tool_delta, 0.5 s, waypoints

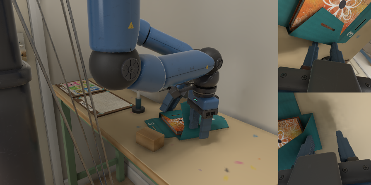R 188 367 668, -1 100 5, 30 5 -95, 50. L 107 380 853, -49 86 -17, -60 -47 -65, 28. Base. Camera 410, 0 34 94, 100 0 0

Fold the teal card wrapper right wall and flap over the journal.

R502519523494500500500 L500496507502500500498 B500500500
